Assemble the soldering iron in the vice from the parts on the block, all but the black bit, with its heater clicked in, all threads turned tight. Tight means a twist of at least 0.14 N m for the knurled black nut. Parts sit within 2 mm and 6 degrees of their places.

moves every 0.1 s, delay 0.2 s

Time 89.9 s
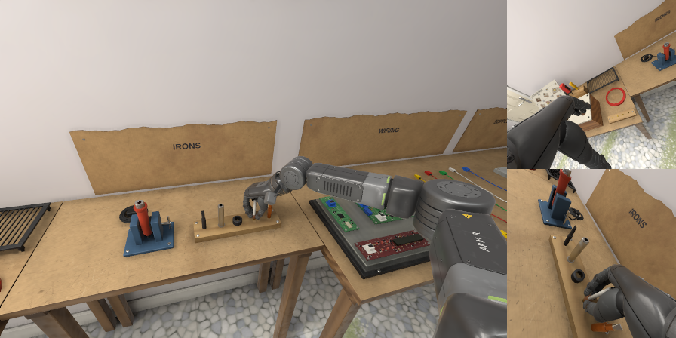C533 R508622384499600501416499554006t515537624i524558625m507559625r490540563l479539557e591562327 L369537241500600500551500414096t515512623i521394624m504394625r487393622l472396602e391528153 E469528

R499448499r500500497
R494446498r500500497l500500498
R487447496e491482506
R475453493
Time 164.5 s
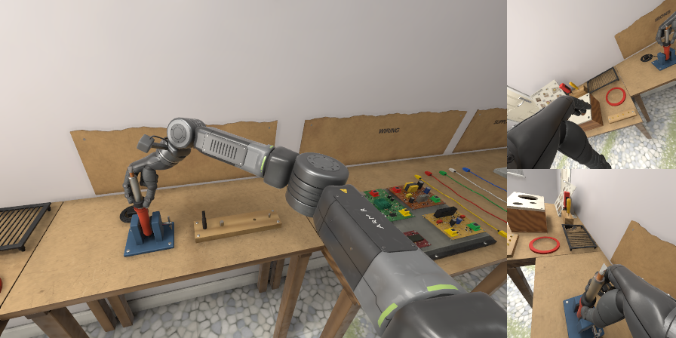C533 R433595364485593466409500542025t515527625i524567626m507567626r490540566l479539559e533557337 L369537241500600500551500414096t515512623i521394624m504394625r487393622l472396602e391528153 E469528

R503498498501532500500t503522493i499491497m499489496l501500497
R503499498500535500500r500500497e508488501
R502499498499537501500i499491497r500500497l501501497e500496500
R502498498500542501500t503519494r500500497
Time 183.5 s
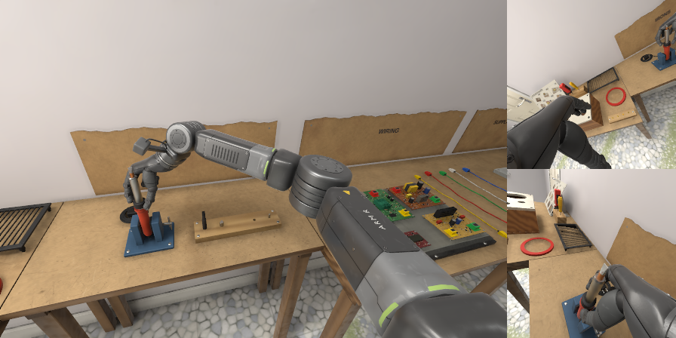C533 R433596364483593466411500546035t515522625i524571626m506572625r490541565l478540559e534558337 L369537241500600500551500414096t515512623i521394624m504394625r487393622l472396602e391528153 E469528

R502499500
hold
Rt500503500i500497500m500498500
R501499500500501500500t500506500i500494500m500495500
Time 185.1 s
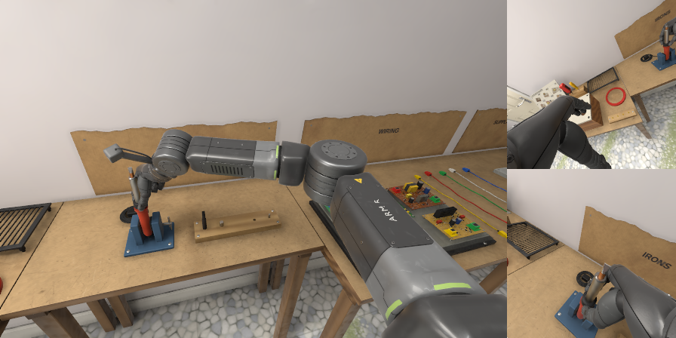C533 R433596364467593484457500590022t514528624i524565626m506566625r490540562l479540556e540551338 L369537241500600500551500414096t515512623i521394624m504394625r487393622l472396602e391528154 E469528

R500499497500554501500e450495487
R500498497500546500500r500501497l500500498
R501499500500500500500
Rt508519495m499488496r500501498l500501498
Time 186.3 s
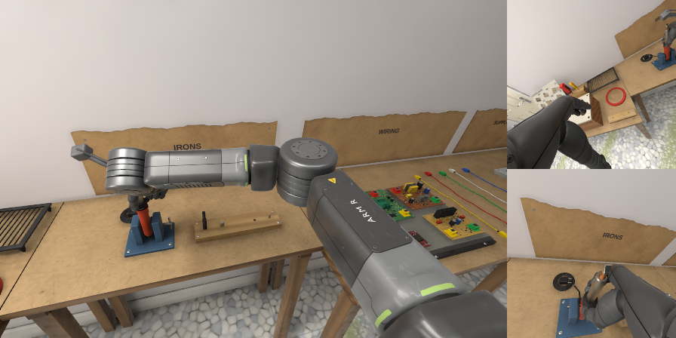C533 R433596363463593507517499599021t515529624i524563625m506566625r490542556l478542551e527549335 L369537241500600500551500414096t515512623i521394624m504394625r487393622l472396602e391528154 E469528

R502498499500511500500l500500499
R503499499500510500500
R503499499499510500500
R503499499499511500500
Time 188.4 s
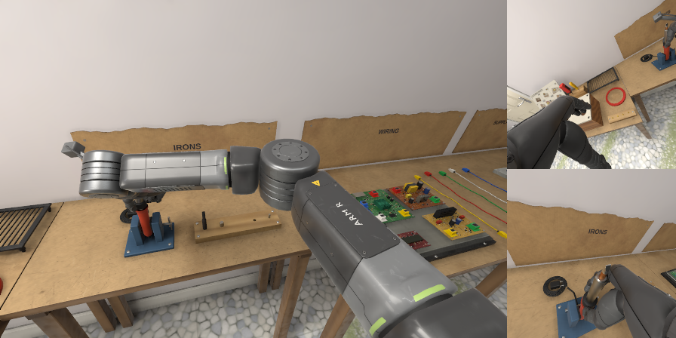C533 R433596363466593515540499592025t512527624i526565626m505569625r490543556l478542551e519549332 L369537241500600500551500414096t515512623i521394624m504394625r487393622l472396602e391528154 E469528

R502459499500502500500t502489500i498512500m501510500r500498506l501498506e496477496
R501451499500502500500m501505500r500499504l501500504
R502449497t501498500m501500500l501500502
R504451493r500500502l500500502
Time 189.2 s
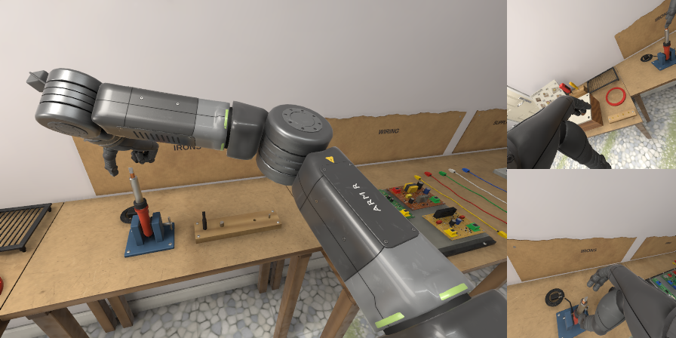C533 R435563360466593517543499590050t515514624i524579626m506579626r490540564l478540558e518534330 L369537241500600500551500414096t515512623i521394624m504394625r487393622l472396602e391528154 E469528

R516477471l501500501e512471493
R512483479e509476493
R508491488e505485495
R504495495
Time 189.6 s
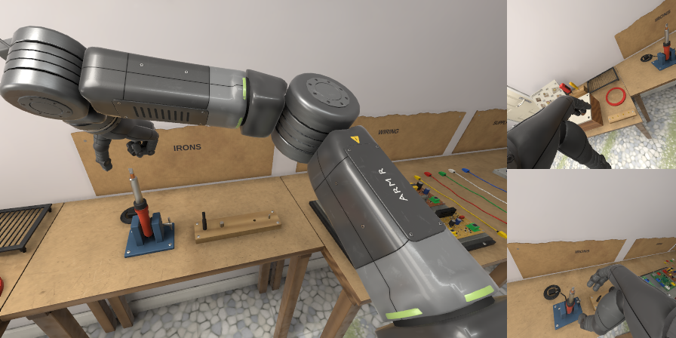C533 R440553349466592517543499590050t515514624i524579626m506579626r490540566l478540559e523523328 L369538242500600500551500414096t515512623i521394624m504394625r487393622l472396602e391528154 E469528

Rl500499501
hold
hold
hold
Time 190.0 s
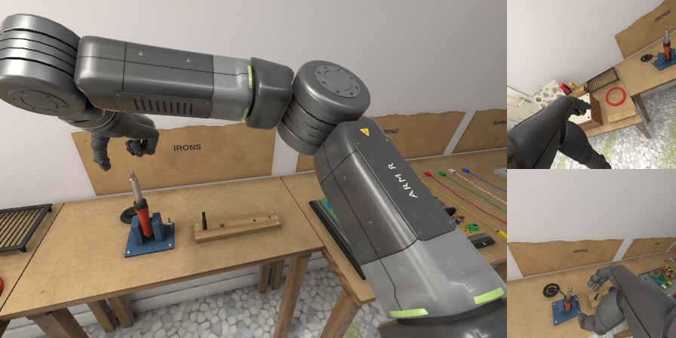C533 R442551345466593517543499590050t515514624i524579626m506579626r490540566l479539560e525519327 L369538242500600500551500414096t515512623i521394624m504394625r487393622l472396602e391528154 E469528

hold
hold
hold
hold
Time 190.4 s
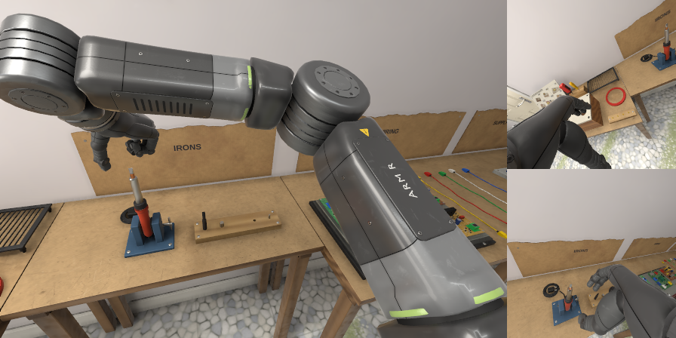C533 R442551345466593517543499590050t515514624i524579626m506579626r490540566l479539560e524519327 L369538242500600500551500414096t515512623i521394624m504394625r487393622l472396602e391528154 E469528

hold
hold
hold
hold
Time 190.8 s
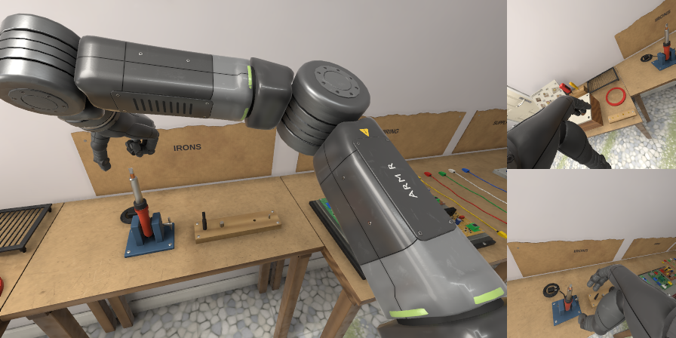C533 R442551345466593517543499590050t515514624i524579626m506579626r490540566l479539560e524519327 L369538242500600500551500414096t515512623i521394624m504394625r487393622l472396602e391528154 E469528

done
